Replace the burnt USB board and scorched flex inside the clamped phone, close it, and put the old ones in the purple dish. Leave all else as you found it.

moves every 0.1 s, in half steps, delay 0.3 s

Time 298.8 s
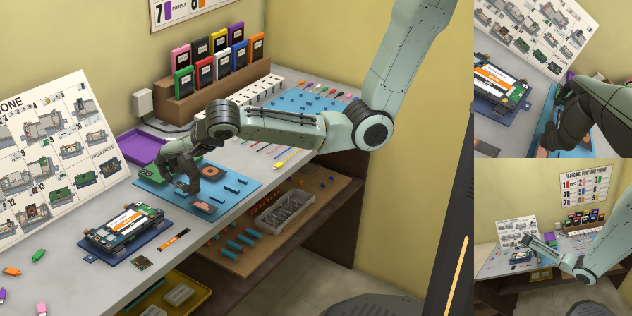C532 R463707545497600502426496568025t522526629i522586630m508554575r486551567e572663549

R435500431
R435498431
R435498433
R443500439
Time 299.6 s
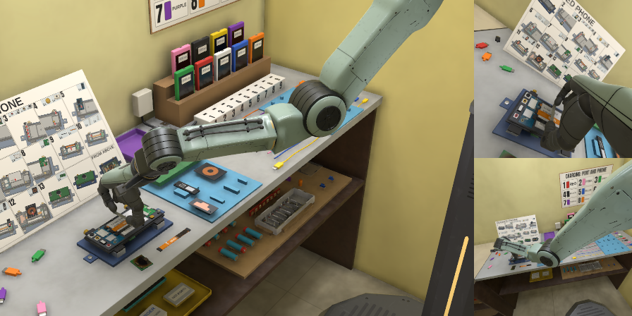C532 R435708516497600502427496568025t522526629i522586630m508554575r486551567e541642531

R496504498500500502500
hold
hold
R502506500498500502500
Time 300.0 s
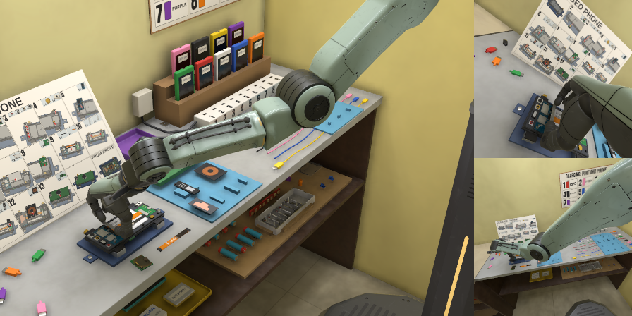C532 R432710513496600502427496569025t522526629i522586630m508554575r486551567e537637528

R502512500496502504500
R502512502
R500508502t501504499i501496499
Rt500501500i500499500
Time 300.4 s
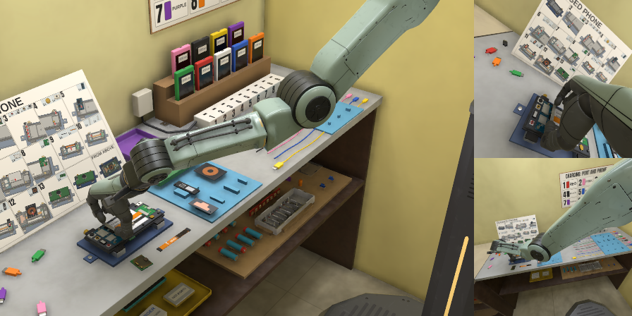C532 R433711512495600501428496569025t522526629i522586630m508554575r486551567e538638528

R500502500t500499500i500501500
hold
Rt500498500i500502500
hold
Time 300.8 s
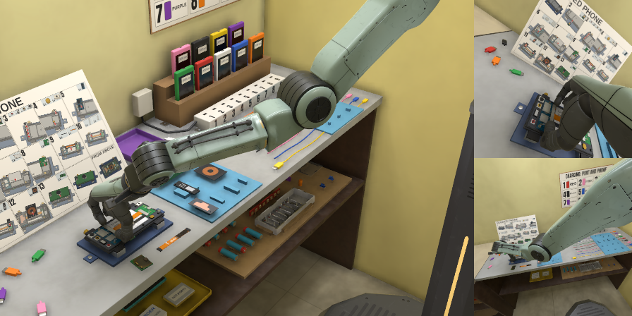C532 R433712513494600500428496569025t522526629i522586631m508554575r486551567e538638528

Rt499498500i499503500m500499503r500499503
Rm500499507r500498507
R500496500r500497508
R500490500m500500507r500498508
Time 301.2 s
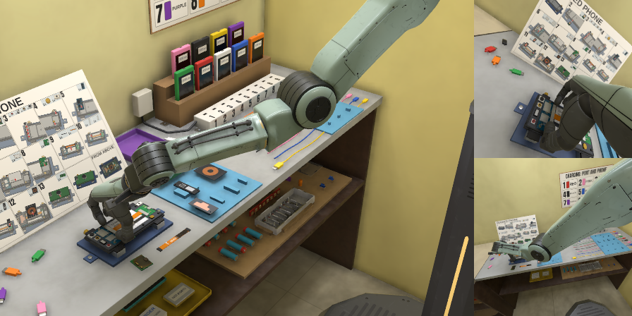C532 R433713513494600500428496569028t522524629i522588631m508554576r486551567e538638528

R500486502m500500507
R496488508502500502500m500499506r500500503
R490492516506500504500
R484494524510500506500m500500502r500500501
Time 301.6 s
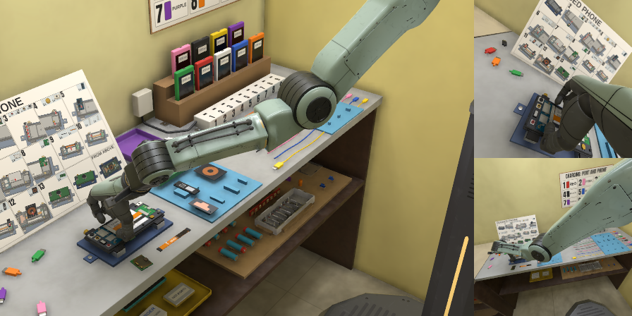C532 R433711513494600500428496569030t521523629i522590631m508553586r486548578e538638529

R480492528510500506500
R482492526510500506500
R486494520508500504500
R494496510506498502500
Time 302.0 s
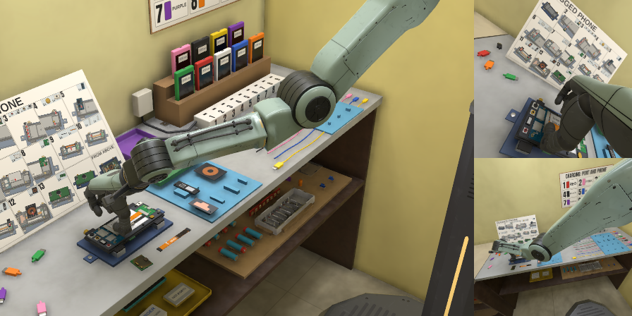C532 R429709518491599506428489569029t521523629i522590631m508552589r486548579e537637529

hold
hold
hold
R494506494498502500500
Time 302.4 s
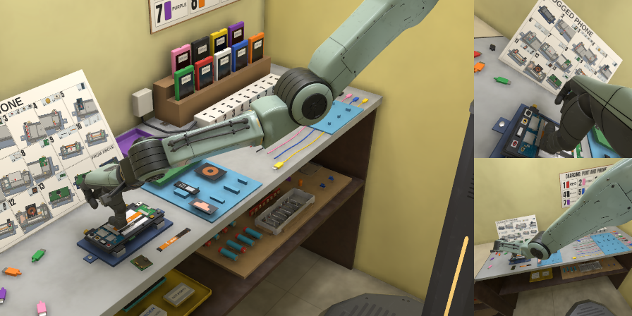C532 R427708521489599511428484568029t521523629i522590631m508553590r486548579e536637529

R488510490
R492510492
R498512496
R502514498
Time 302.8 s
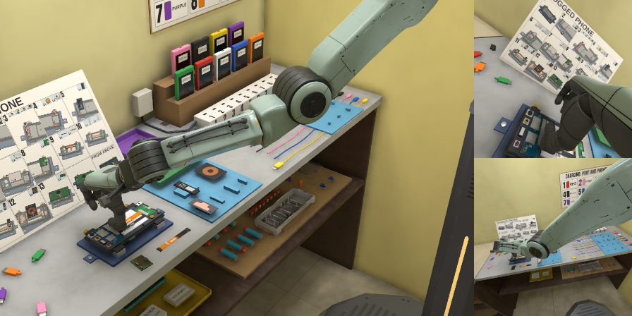C532 R426709520489599510429485568029t521523629i522590631m508553590r486548579e535635529

R504516498t501500500
R506522500
R506528500
R504526500t502498502
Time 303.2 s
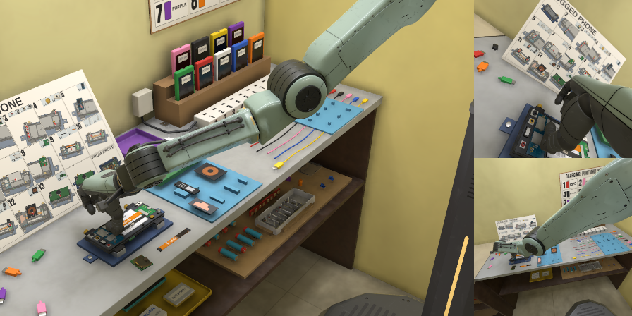C532 R426711519488599510429485568028t521524628i522590631m508553590r486548579e532631527

R504524502t503497503
Rt504496504
R504522504
R504516506t505495505
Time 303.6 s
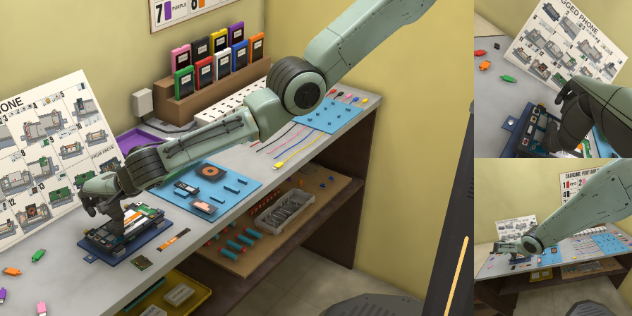C532 R426712518489599509428486568027t519525626i522590631m508553590r486548579e531630527

R502508506t505495505
R500502506t505495505
R500496506
R504488508t504496502
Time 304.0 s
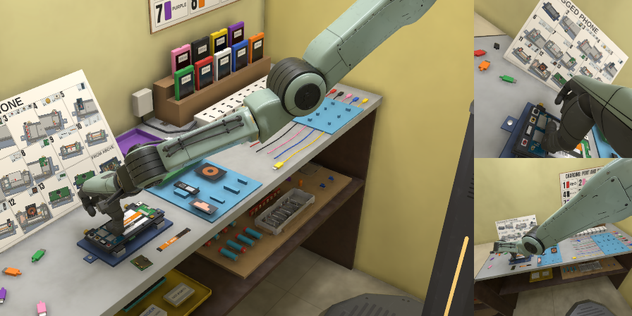C532 R426711519489599509428486568028t521524628i522590631m508553590r486548579e532631527

R510484510
R510488508t498501498
Rt497503498
Rt497503498
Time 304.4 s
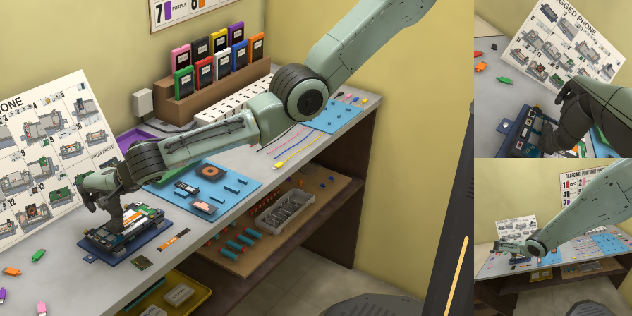C532 R426709520489599510428485568033t525519632i522590631m508553590r486548579e535636529

R500500498
R500498500500498500500t499502499i500499500
R506496508500492500500t500505500i501495500
R512494514500484498500t500508500i501492500
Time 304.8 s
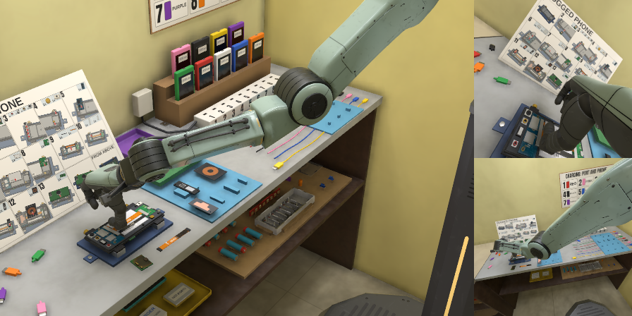C532 R427708520489599510428485568030t522522629i522590631m508553590r486548579e536636529

R518496520500474498500t500510500i501490500
R520498524500468498500t500508500i500495500
R524500528500466496500t500500499i500495500
R528498530500466496500t500498500
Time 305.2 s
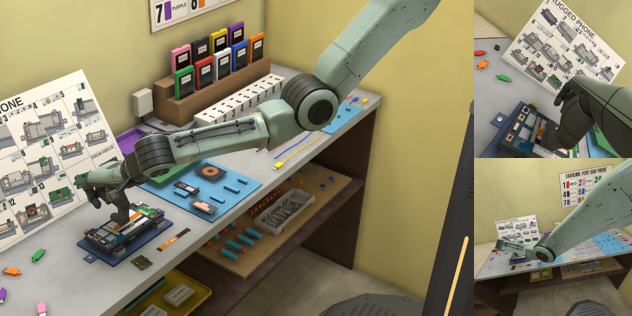C532 R429707522489599509422485561021t522528629i523584631m508553590r486548579e540641532

R530500534500466498500t500499500i500498500
R533500538500466498500t500503500
R535500538500464496500t500501499i500498499
R534502536500466496500t501505498i501494498m500500497r500500498
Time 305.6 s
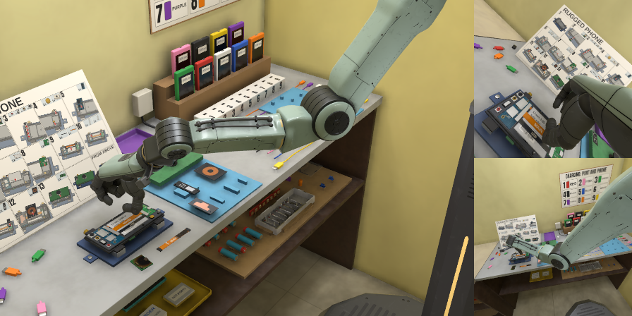C532 R436707529489599506407487536014t522532629i523578631m508553590r486548579e554654543

R534502536500466496500t500501500i500499500m499500500r500500501
R534500536500466496500t500504499i500498499m500500499r500500499
R535500538500466496500t500500501i499503501m500500502r500500501
R535502538500466496500
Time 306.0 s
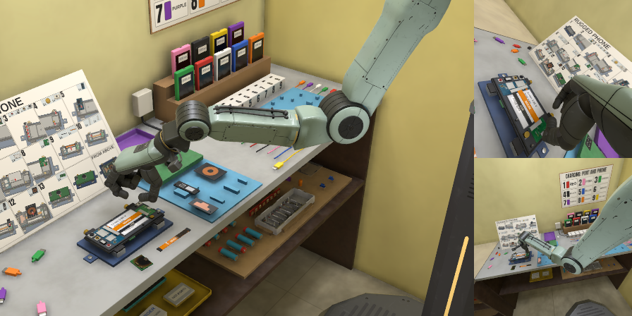C532 R444707537490599504401490509009t522536628i524574630m508552588r486548579e564660551

R535502538500466496500m500500501
R532500536500466494500t500499500i500501500
R532500536500466494500
R533500538500466496500
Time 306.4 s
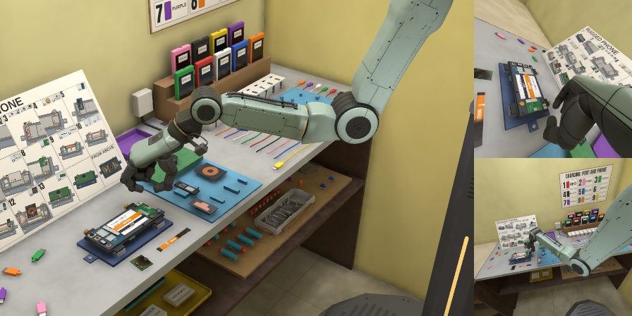C532 R451707546492600502402492483010t522536629i523577631m508552590r486548579e570663557

R535502538500466496500
R534502536500466494500
R530504534500464494500
R526506532500464496500
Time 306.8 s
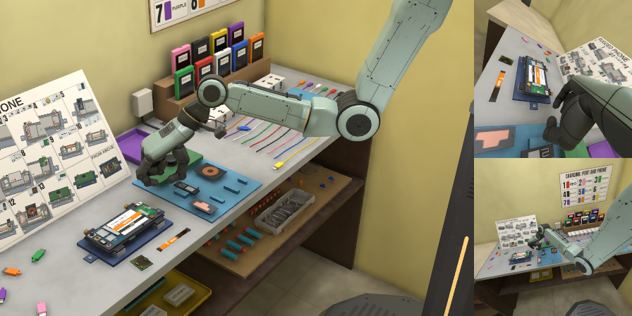C532 R459707554494600501410495457010t522535628i524577630m508552590r486548579e572663561

R524508528500466496500
R520512522500468494500
R514520514500476494500
R506524508502486496500
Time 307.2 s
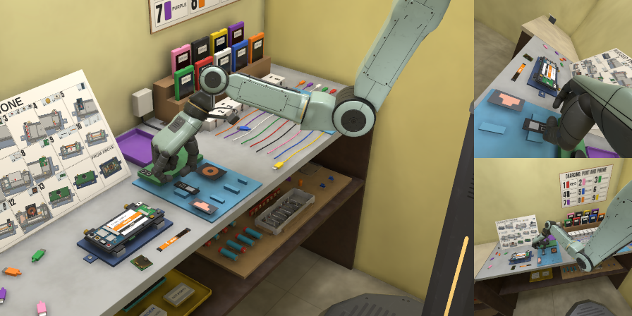C532 R466708560496600500425497434010t522535628i524577630m508552590r486548579e571662566

R502516504
hold
R500500500500500500500
hold
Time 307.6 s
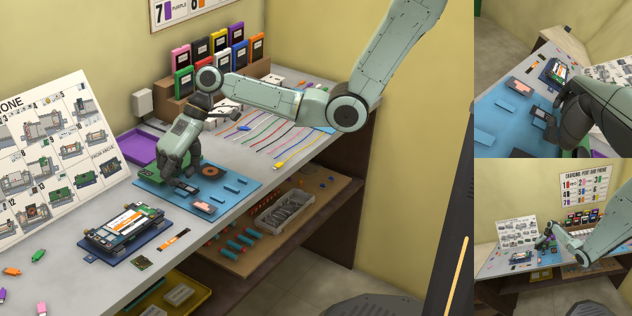C532 R468712562499600500433499425010t522535628i524577630m508552590r486548579e568661567

hold
R502508502
R502516502498500500500
R502516500
R500512500
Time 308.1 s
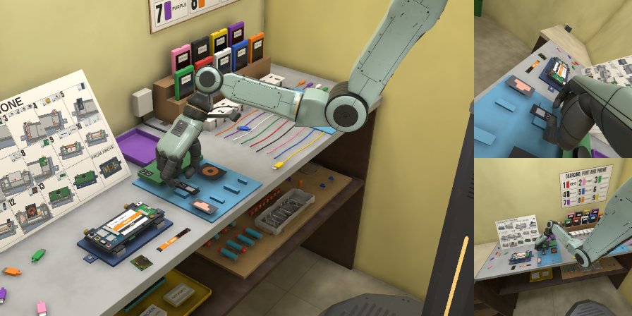C532 R468713563499600500433499425010t522535628i524577630m508552590r486548579e568661567

R500512500
R500510500
hold
hold
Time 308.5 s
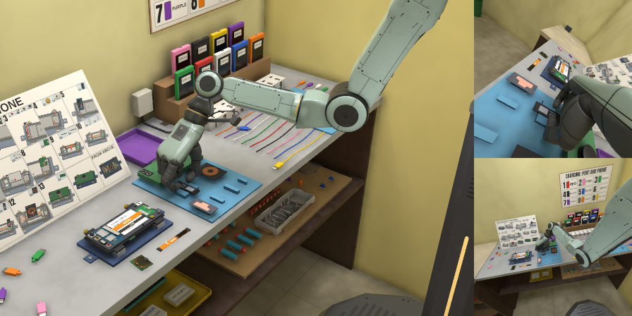C532 R468716563499600499433498425010t522535628i524577630m508552590r486548579e568661568

Rt500501500i500498500
Rt500505500i500495500
hold
Ri501495500
Rt500499499i500498499
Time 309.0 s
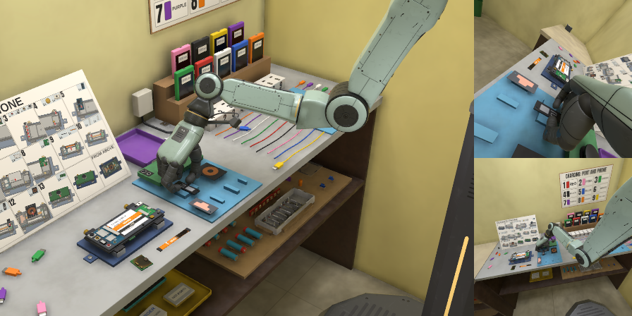C532 R468717563499600499433498425008t522537628i524575630m508552590r486548579e568661568

Rt501502498i501495497m500500498r500500498
Rt501506497i501493496m500500496r500500496
Rt501508496i502493496
Rt501509497i502492497m500500496r500500496
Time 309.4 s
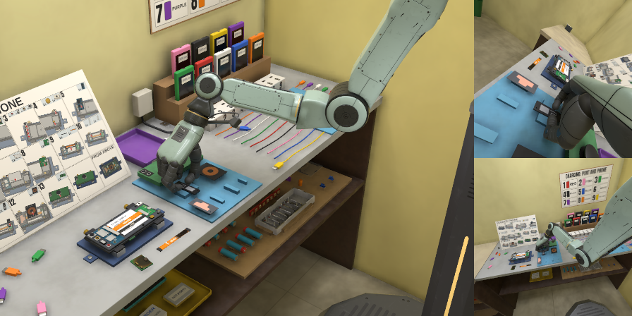C532 R468717563499600499433498425006t522537628i524573630m508552589r486548579e568661568

Rm500500496r500500497
Rm500500496r500500497
R500496500t500509496i501491496m500500496r500501497
R500490500
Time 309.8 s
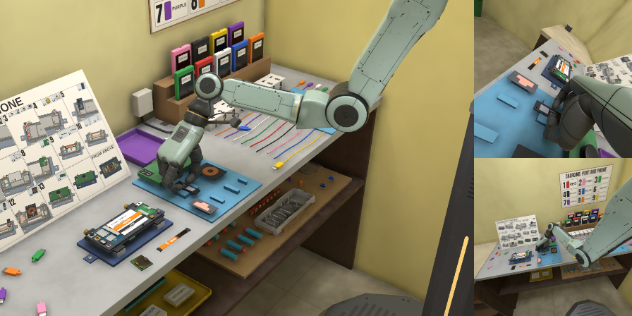C532 R468717563499600499433498425006t523538629i525573631m508553584r486548574e568661568

R500484500m500500496r500501497
R502482500
R500480500m500501497r500501497
R500480500
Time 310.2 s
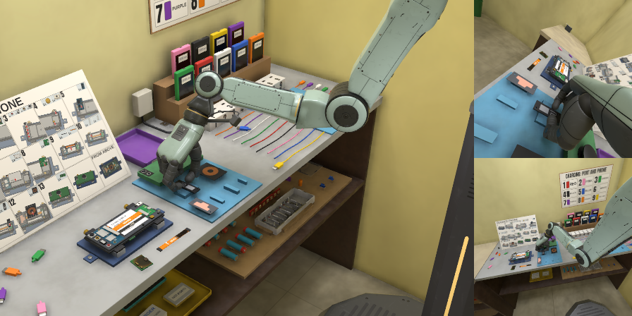C532 R468715563499600499433498425006t523538629i524573631m508553579r486549571e568661568

R500486500
Rm500501499r500502499
hold
hold
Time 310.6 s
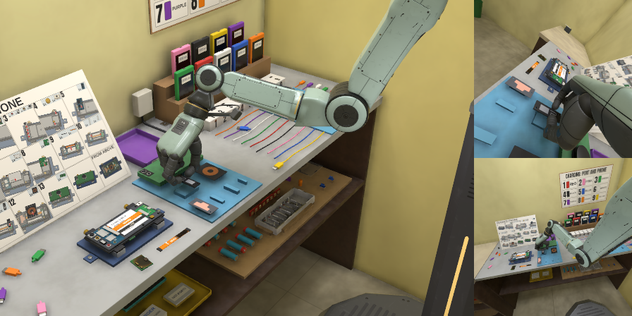C532 R468711563499600499433498425006t523538629i524573631m508554576r486550568e568661568

R494490492
R484480480
R469480460500502500500
R455488443
R445496431
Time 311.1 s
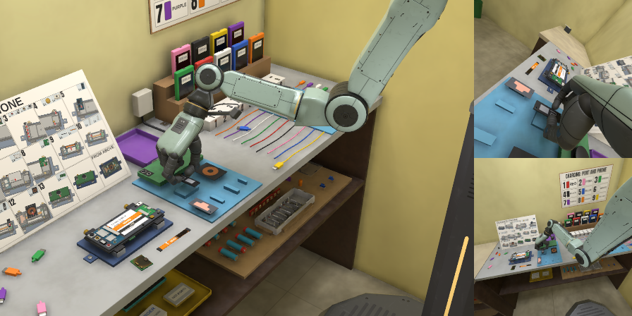C532 R467709561499600499433498425007t523538629i524573631m508554576r486552567e566661567

R441500427500502502500
R445502429
R453504437
R465510454
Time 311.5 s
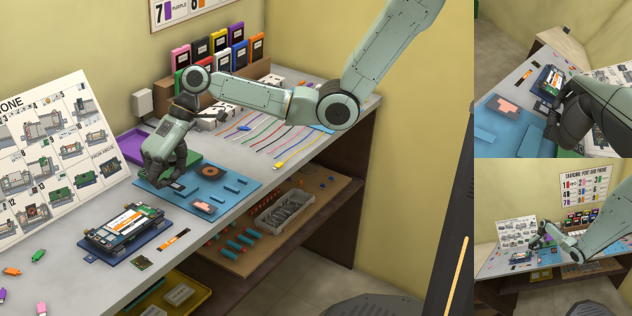C532 R456707548499600499433499426007t523538629i524573631m508554576r486552567e557657563

R480514472
R490510488
R498502498
hold
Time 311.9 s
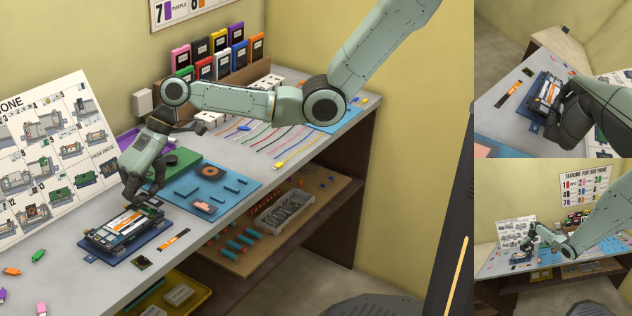C532 R447709536499600499432499427007t523538629i524573631m508554576r486552567e550653559

hold
R500506500498502502500
R502510500
R502510500500502502500
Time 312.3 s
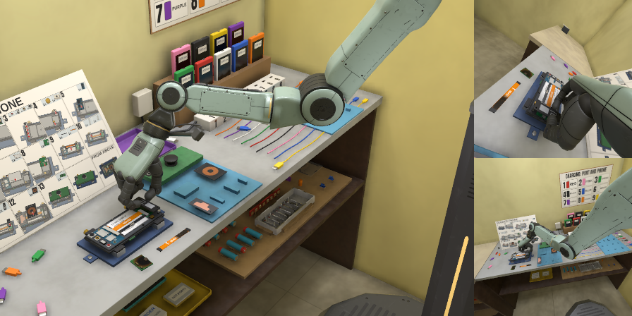C532 R446710535498600499432498427007t523538629i524573631m508554576r486552567e550653559

R500508502t501506497i501493496
Rt500502499i500498499
R500502500t500499500i500501500
hold
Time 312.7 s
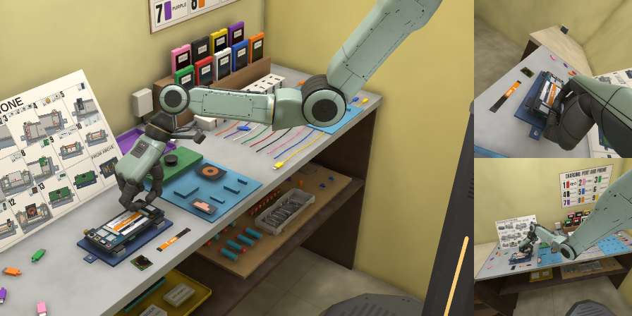C532 R447712535497600498431497428007t523538629i524573631m508554576r486552567e552654559

Rt500499500i500502500
Rt500498500
Rt500497500i500504500
Rt500498500
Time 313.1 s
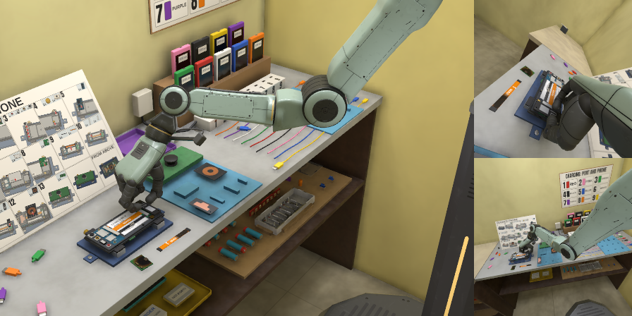C532 R447712535497600498431497428008t523537629i524573631m508554576r486552567e552654559

R500498500i499503501
R500492500i499502501
R500486498i499501500m500499504r500498504
R498486488494500504500i500500499m500498508r500497507
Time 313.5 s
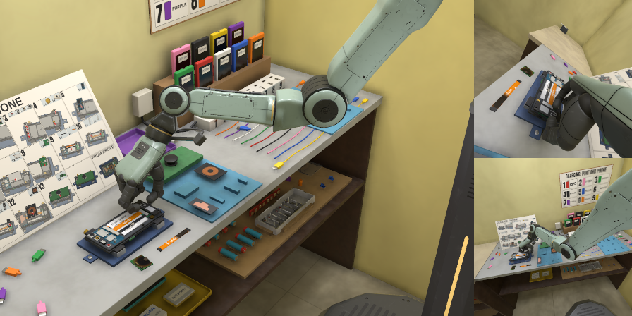C532 R447712535497600498431497428012t523535629i524577631m508554576r486552567e552654559

R494490478488500508500t500501500m500498509r500497508
R494492474488500510500m500499508r500499507
R494494476488500510500m500500506r500499505
R496498486492500506500r500500504
